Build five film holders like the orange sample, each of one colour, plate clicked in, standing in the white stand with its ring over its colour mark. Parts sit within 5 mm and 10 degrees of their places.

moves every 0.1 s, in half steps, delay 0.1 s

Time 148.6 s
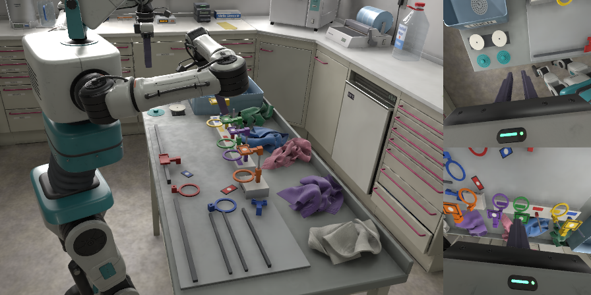C529 R504634547532594509476499597000e506575470 L428623633500600500524500403024e356572642

R425528404492504533500
R423544403490504536500
R424552406490506536500e494532424
R424558408491506534500e488536426
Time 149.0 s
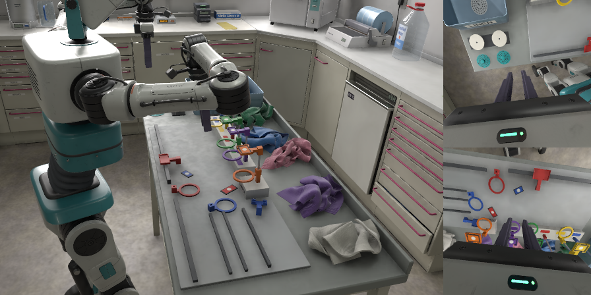C529 R489641527510599504479499598029e506580455 L428622633500600500524500403024e356572642

R427562412491504534500e484540421
R431568417493504535500e478546424
R434572423494504534500e473544428
R447574436494504526500e474538442
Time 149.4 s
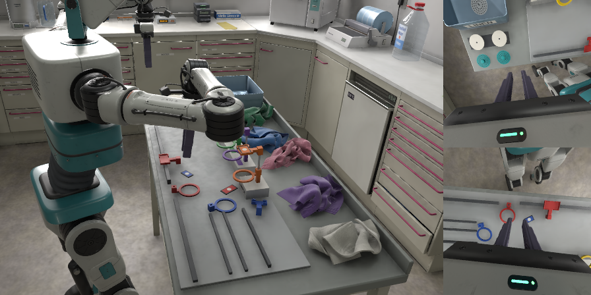C529 R473655508485599498483499599029e502588438 L428622633500600500524500403024e356572642

R460570453495502516500e480530463
R479550473498500508500
R493530489
R499514497
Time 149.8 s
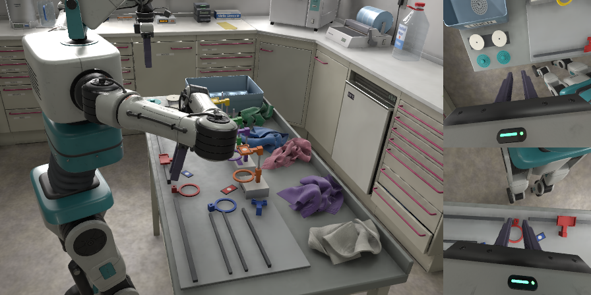C529 R466668499474597496484500599029e498595428 L428622633500600500524500403024e356572642

hold
hold
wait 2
R500516500
R499532502500502500500
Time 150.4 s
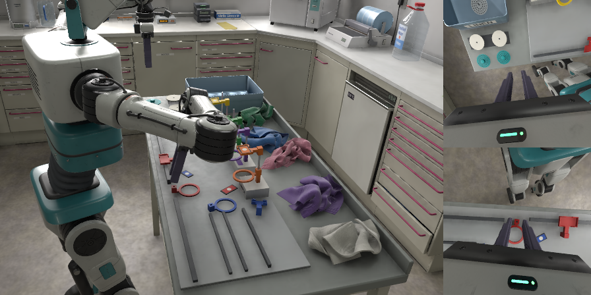C529 R466669499474597496484500599029e498596428 L428623633500600500524500403024e356572642

R499540502
R502538501
R500528500
R500518500
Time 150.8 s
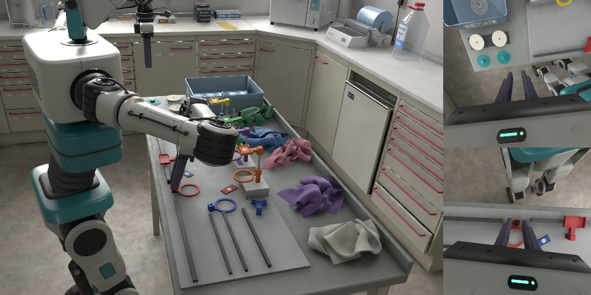C529 R466676499474596496485500599029e498599429 L428623633500600500524500403024e356572642

R500510500
hold
R500502500
R500500500500500500471
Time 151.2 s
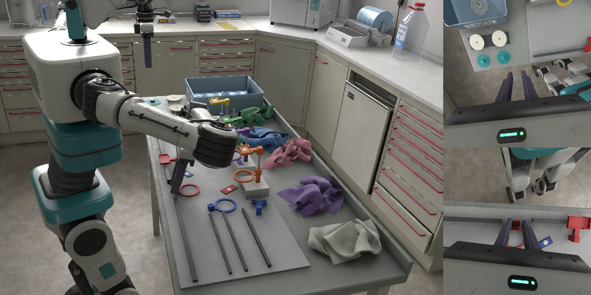C529 R466679499474597496485500599029e498600429 L428623633500600500524500403024e356572642

hold
hold
hold
hold
hold
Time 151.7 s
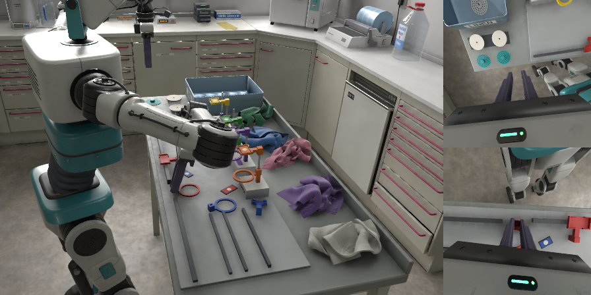C529 R466679499474597496485500599015e498600429 L428623633500600500524500403024e356572642

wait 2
R500490500
R499472502500502500500
R497442512500512500500
R493416528500528500500
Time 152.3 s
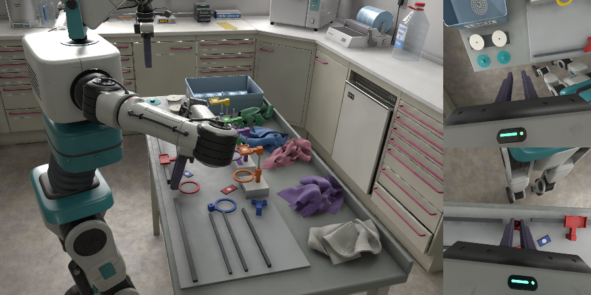C529 R466675500474597497487500599015e498599429 L428623633500600500524500403024e356572642

R494412550500554500500e511464513
R500422567500580500500e515466525
R509432580500592500500e516472528
R517442585502594501500e516474535
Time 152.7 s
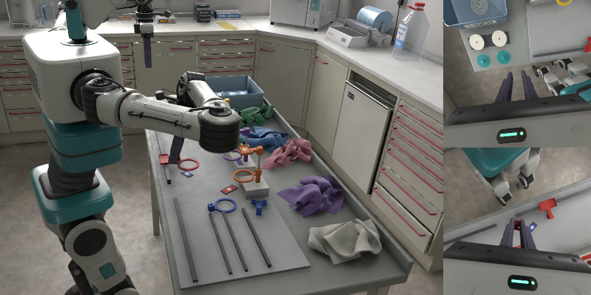C529 R466657511476597508533500595015e500592432 L428623633500600500524500403024e356572642

R527448584502594501500e516472544
R534454583502594501500e515470549
R543458584502596501500e514466555
R549460582501596498500
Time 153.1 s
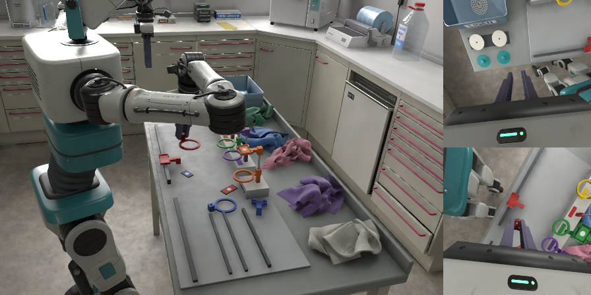C529 R472646530487597522586500551015e504586442 L428623633500600500524500403024e356572642

R555464579501594498500
R559470577503594499500
R563474575503596499500
R564476573501596498500e497462584
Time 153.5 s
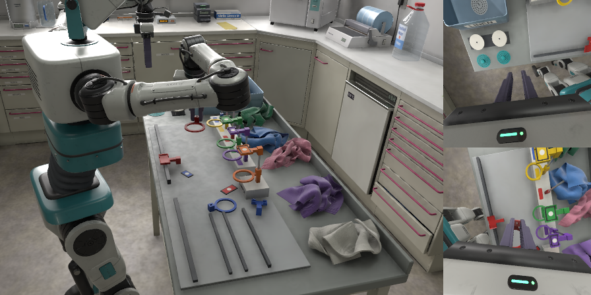C529 R484638547504597525598500482015e506579457 L428623633500600500524500403024e356573642

R567480570500594500500e491464585
R570484567501594498500
R573488565501594498500
R575494566501588498500
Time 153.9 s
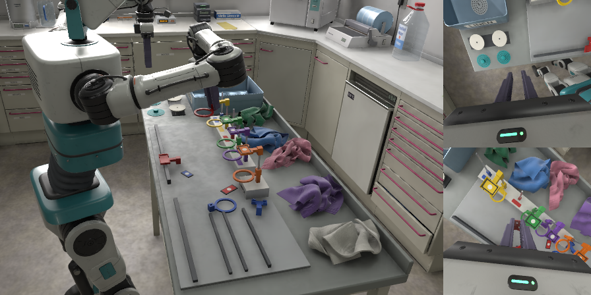C529 R498634562520597516563500422015e504572476 L428623633500600500524500403024e356573642

R574506563501564498500
R568518557501538498500
R546520537501518498500
R520518517
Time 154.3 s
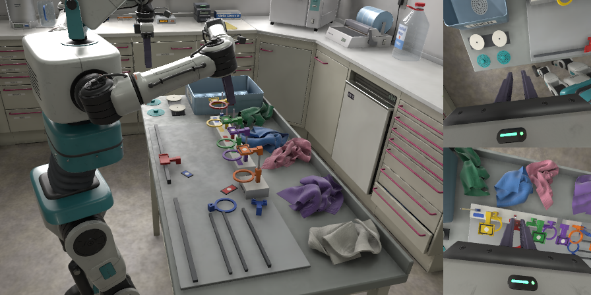C529 R513636575524597506525499403015e499572495 L428623633500600500524500403024e356573642

R505510503
R501506498
hold
hold
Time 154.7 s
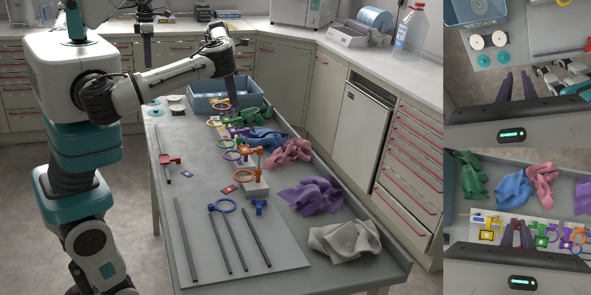C529 R515638576525597506525500403015e498574497 L428623633500600500524500403024e356573642

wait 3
R500502500
R500506500
R500508500
R500510500
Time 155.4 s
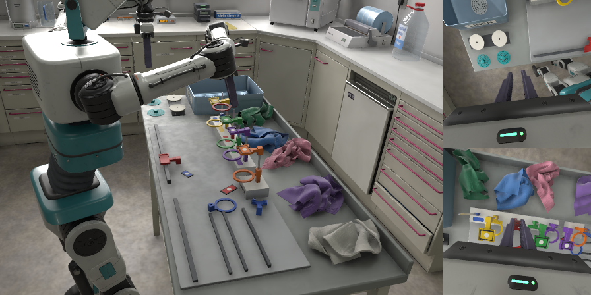C529 R515639576525597506525500403015e499574497 L428623633500600500524500403024e356573642

R500510500
R500510500
R500508500
R500508500
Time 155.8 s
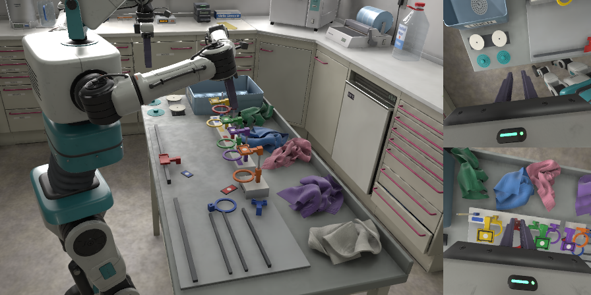C529 R515641576525597506525500403015e499575497 L428623633500600500524500403024e356573642

R500508500
hold
hold
hold
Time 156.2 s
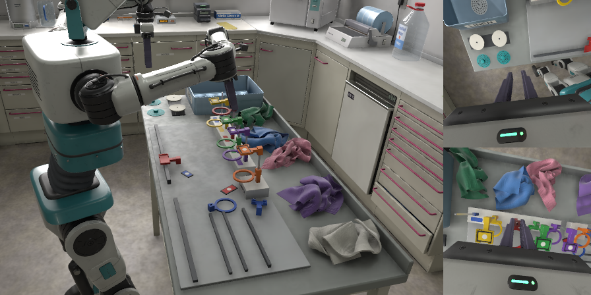C529 R515642576525597506525500403015e499576497 L428623633500600500524500403024e356573642

R500518500501500498500
R500540500
R500560500502500497500
R500570500
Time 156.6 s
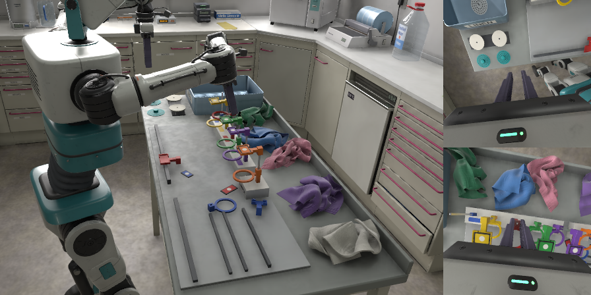C529 R515648576526596507525500403015e499578497 L428623633500600500524500403024e356573642

R498570499500500496500
R497558501500500496500
R497540501
R500522500501500498510
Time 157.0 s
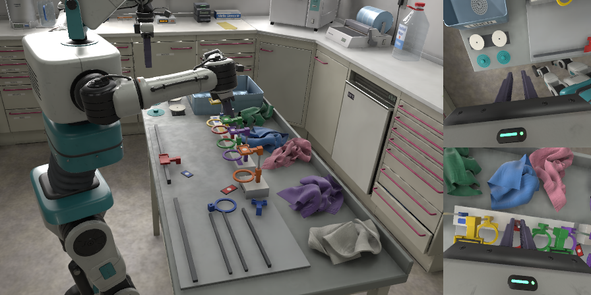C529 R514662576529595507525500403015e500584497 L428623633500600500524500403024e356573642

R500510500500500500509
hold
hold
R500500500
hold
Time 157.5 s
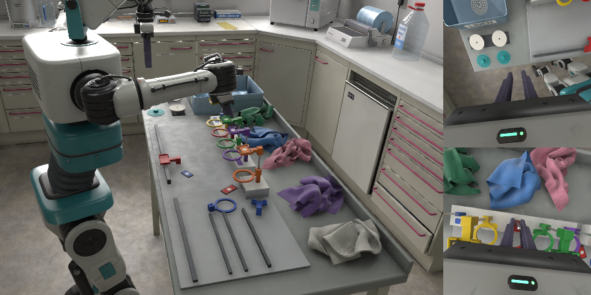C529 R514664576529595507525500403015e500586498 L428623633500600500524500403024e356573642

hold
hold
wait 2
R498490499
R494478499
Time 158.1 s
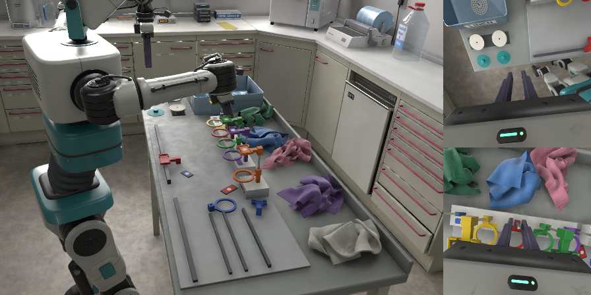C529 R514664576529595507525500403024e500586498 L428623633500600500524500403024e356573642

R488458497
R479442492e499462490
R461434484500500504500e500458484
R442438468498500508500e503462476
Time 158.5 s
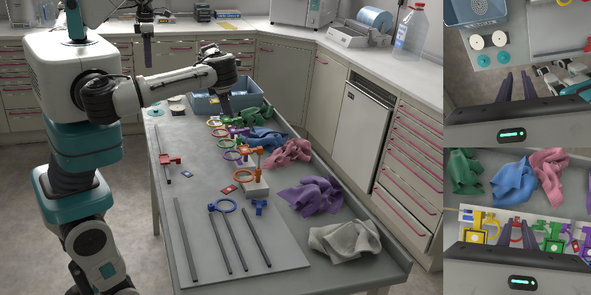C529 R510653575529595507525500403024e500581496 L428622633500600500524500403024e356573642

R420468447496500514500e509478466
R404502434496500519505e514496457
R400530426495500520500e515510460
R401546427494500522500
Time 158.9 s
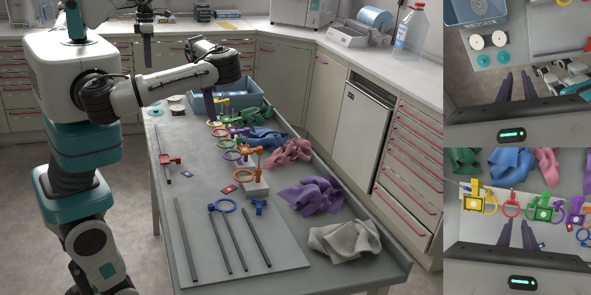C529 R493649563519598506525501403024e502576489 L428623633500600500524500403024e356573642

R405558429494500522500
R410562432494500522500
R420564439494500518500
R436560450497500512500
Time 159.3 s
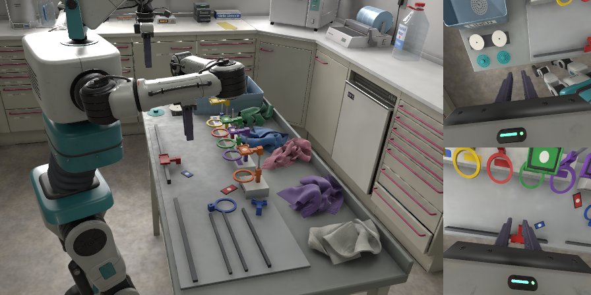C529 R473661548504600502525501403029e505582482 L428623633500600500524500403024e356573642

R462544470498500508500
R485524486
R495510497
hold
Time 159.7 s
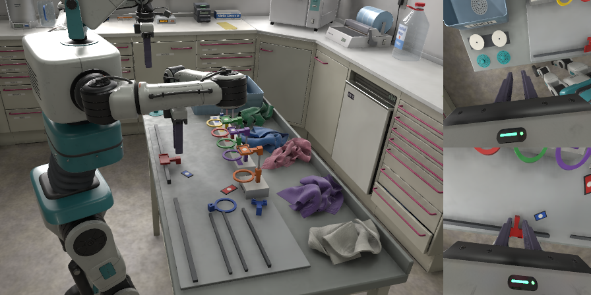C529 R466669542500600501525501403029e506588480 L428623633500600500524500403024e356573642

hold
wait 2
R500516500
R500532500498500499500
R500540500
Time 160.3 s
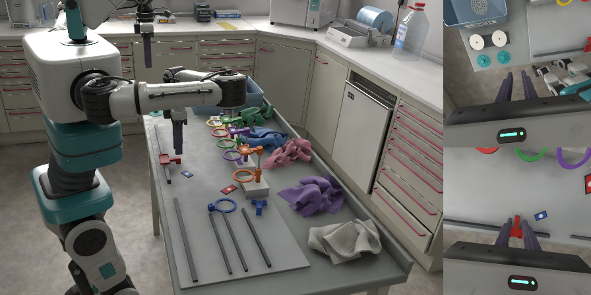C529 R465670542500600500525500403029e506588480 L428623633500600500524500403024e356572642

R500540500
R500532500
R500518500
R500510500
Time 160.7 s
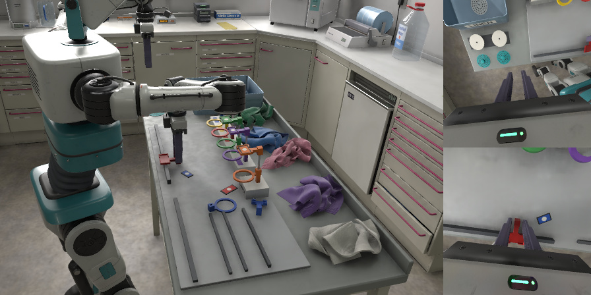C529 R465678542500600500525500403029e506593481 L428623633500600500524500403024e356573642

hold
hold
R500500500501500498471
hold
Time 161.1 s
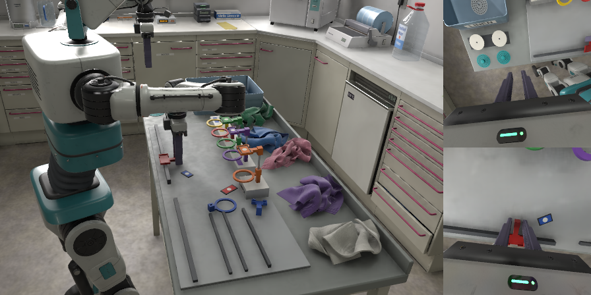C529 R465680542500600500525500403029e506594482 L428623633500600500524500403024e356573642

hold
hold
hold
hold
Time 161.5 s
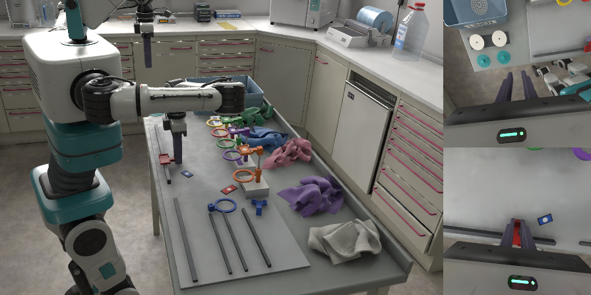C529 R465680542501600500525500403015e506594482 L428623633500600500524500403024e356573642

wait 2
R500490500e502486501
R500476500
R501448503
R507422504
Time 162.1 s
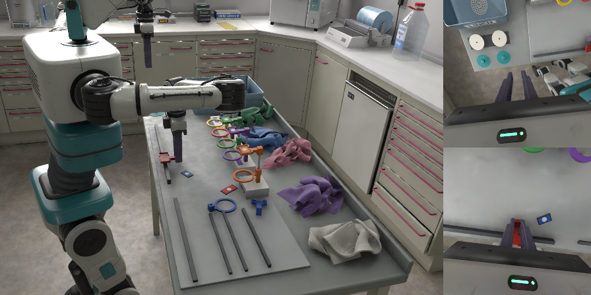C529 R465677542501600500525500403015e506591482 L428623633500600500524500403024e356573642

R521404512
R537396524
R551400535
R564410545
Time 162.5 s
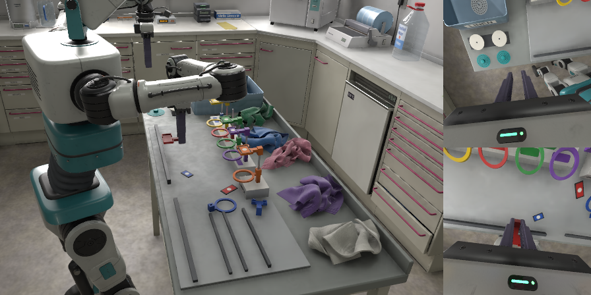C529 R470658545501600500525500403015e505582480 L428622633500600500524500403024e356573642

R573422553501500498500
R582432558
R587444561502502497500
R592456564
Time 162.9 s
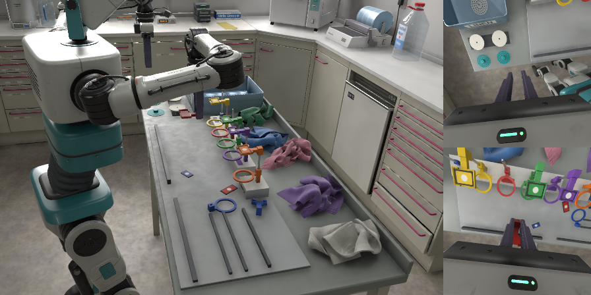C529 R485640556501600500525500403015e503575483 L428623633500600500524500403024e356573642

R597470567
R596488566500500496500
R579512554
R558528539
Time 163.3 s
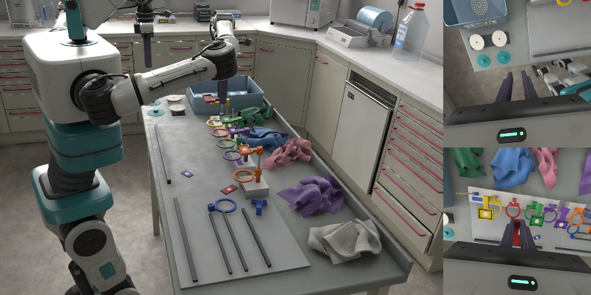C529 R505633570501600500524500403015e499574496 L428623633500600500524500403024e356573642

R532530521
R514524508
R503512502
R500506500
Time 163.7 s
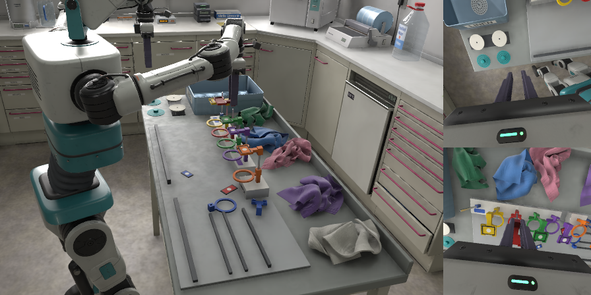C529 R513638576503600500524500403015e496577502 L428623633500600500524500403024e356573642

hold
hold
hold
R500502500
R502508501
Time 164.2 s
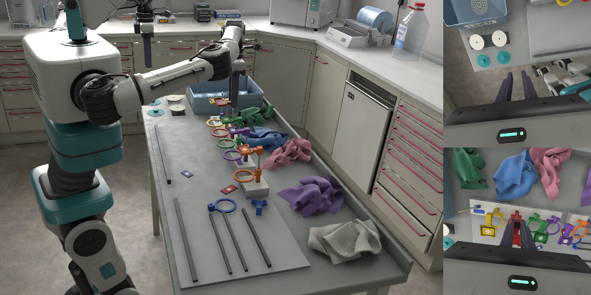C529 R513639576503600501524500403015e497577502 L428623633500600500524500403024e356573642

R502510501
R502512501
R501512498
R501512498
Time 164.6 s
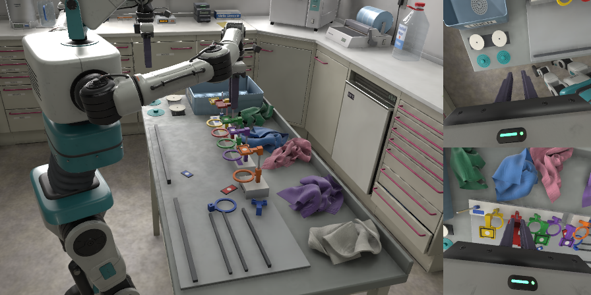C529 R514641576503600500524500403015e497578502 L428623633500600500524500403024e356573642

R502510501
R499510502
R500510500
R500512500
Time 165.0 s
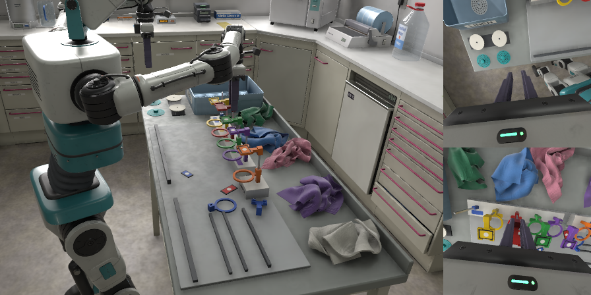C529 R514643576503600500524500403015e497579502 L428623633500600500524500403024e356573642

R500512500
R500512500
R500508500500500500510
R500504500500500500509
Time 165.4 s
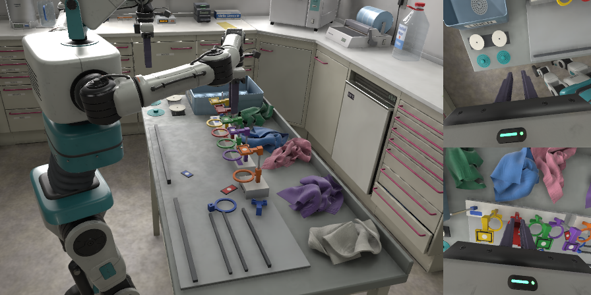C529 R514646576503600500524500403015e497581502 L428623633500600500524500403024e356573642

hold
hold
hold
hold
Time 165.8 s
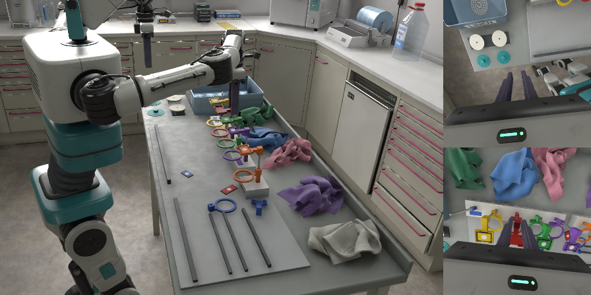C529 R514646576503600500524500403024e497581502 L428623633500600500524500403024e356573642

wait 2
R500490500
R498474499
R498448496
R498426487
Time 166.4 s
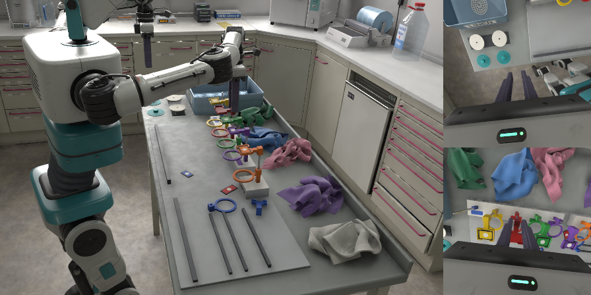C529 R514642576503600500524500403024e497580502 L428623633500600500524500403024e356573642

R499410462
R499408434501500503500
R502420410
R501436396e521466403
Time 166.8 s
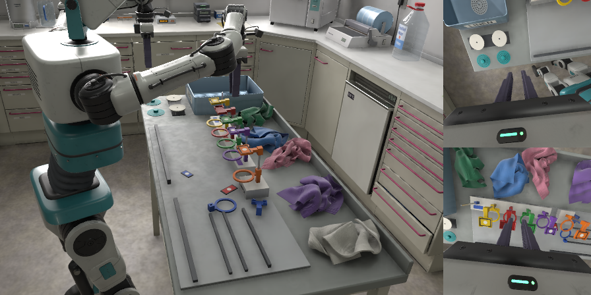C529 R514623566502600501524501403024e499571495 L428623633500600500524500403024e356573642

R501454384e518476395
R503466378498500503500e513488389
R504478377e502486387
R502486375e493488386
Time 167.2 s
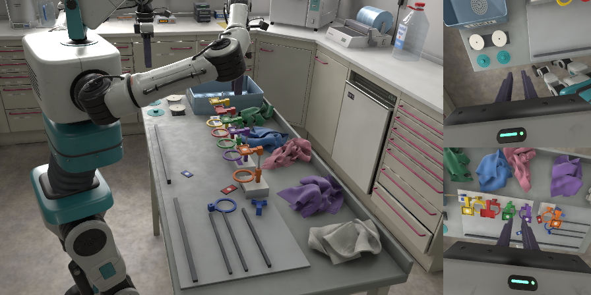C529 R514613541502600501524501403024e503566471 L428623633500600500524500403024e356573642

R502496375e489504386
R503504374498500503500
R503514374
R504526379
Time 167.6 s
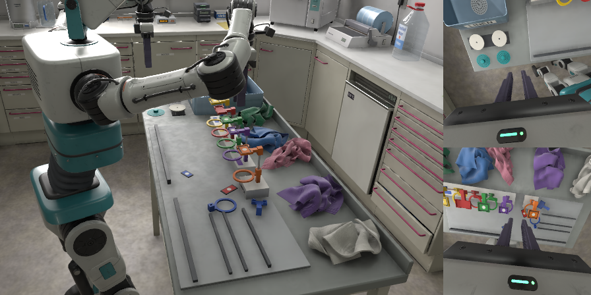C529 R515613514501600501524501403024e500567446 L428623633500600500524500403024e356573642

R503538397
R502546422
R501538456
R501524482
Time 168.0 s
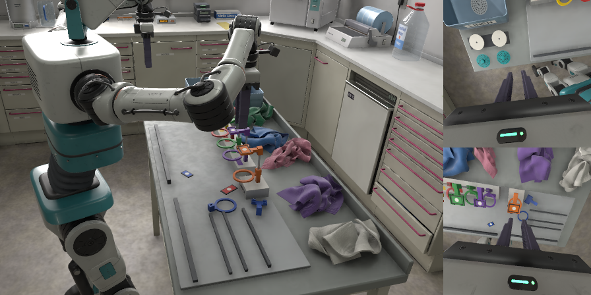C529 R516621494500600501524501403024e495575426 L428622633500600500524500403024e356573642

R500512496497500501500
hold
hold
hold
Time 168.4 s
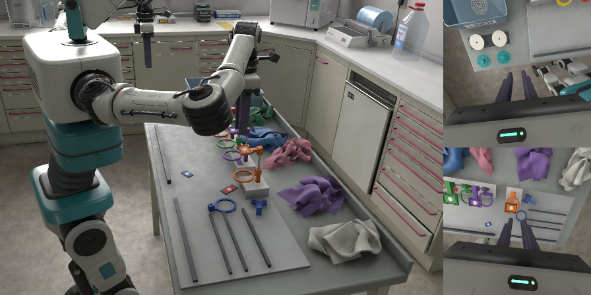C529 R516623493500600500524500403024e494577424 L428623633500600500524500403024e356573642

B500500497
B500500490
B500500478
B500500466
R501502498 L503500499 B500500456
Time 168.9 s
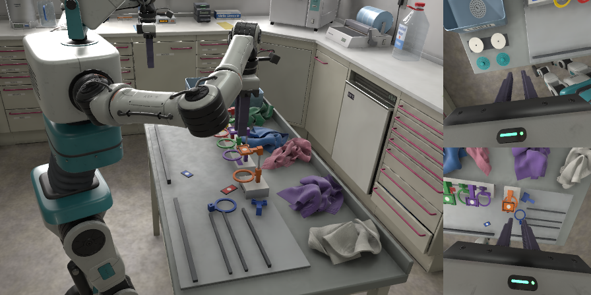C529 R515623489500600500521500402024e491577421 L432623632500600500521500402024e360573643

R499502497 B500500447
R499500497 L501500498 B500500439
B500500432
L501500498 B500500427
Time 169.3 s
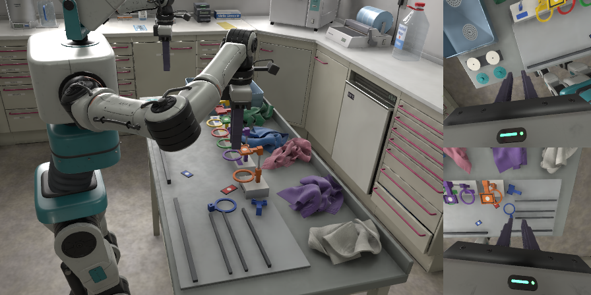C529 R510623469500600500506500400024e476577405 L451623623500600500506500400024e382572646

B500500424
B500500422
B500500422
R498500499 B500500425
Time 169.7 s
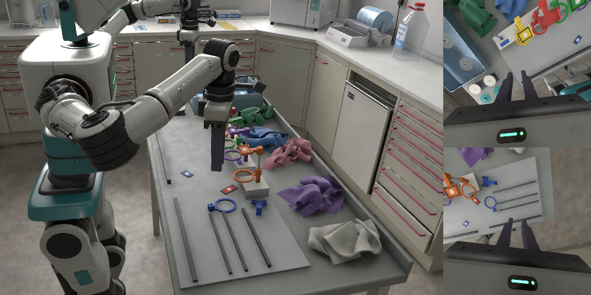C529 R498623442500600500483500402024e449577388 L475623605500600500483500402024e413572643

B500500429
R500500500 B500500434
B500500441
B500500450
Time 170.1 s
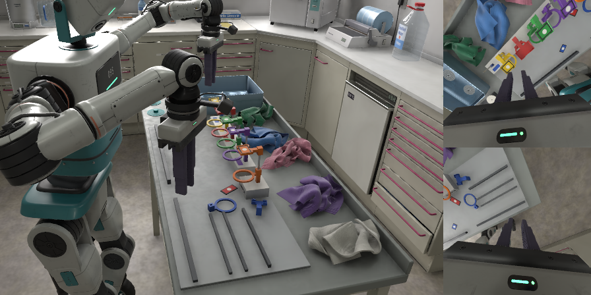C529 R480623419500600500462500408024e421577377 L494623584500600500462500408024e441572635

R501500503 B500500459
L499500502 B500500470
B500500481
R502500501
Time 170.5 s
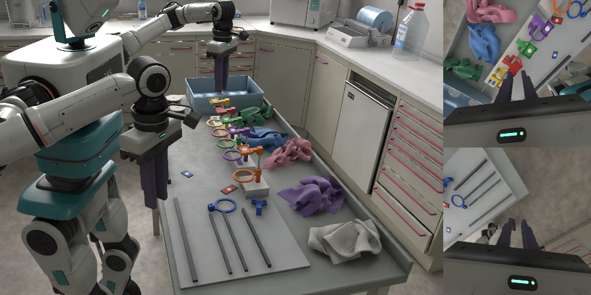C529 R468623408500600500450500413024e404577374 L502623569500600500450500413024e457572627

L501500503
R502500501
L499500502
hold
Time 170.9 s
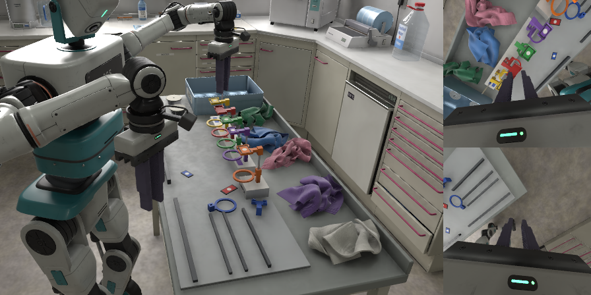C529 R467623407500600500449500414024e403577374 L503623568500600500449500414024e458573626

hold
hold
L498504480500504500505
L497508454498510499500
